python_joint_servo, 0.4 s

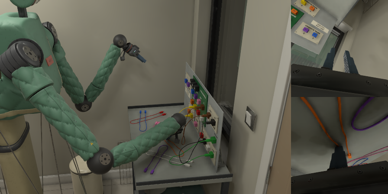R joints 35 22 -47 82 69 -82 -71, 762 -17 16, -18 52 -84, -95 -31 1, 0. L joints 14 11 15 135 13 -104 17, 663 402 367, 72 8 -69, -30 93 -20, 24. Torso joints 914. Base. Camera 501 -1434 983, 8 90 -44, 99 -10 -2
right.servo_j([0.605, 0.376, -0.815, 1.428, 1.213, -1.435, -1.245])
right.gripper.move(0.000)
left.servo_j([0.237, 0.191, 0.254, 2.365, 0.220, -1.815, 0.304])
left.gripper.move(0.024)
torso.move(0.914)
base.move(0.000, 0.000, 0.000)

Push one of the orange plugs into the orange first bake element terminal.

right.servo_j([0.616, 0.401, -0.797, 1.406, 1.238, -1.447, -1.285])
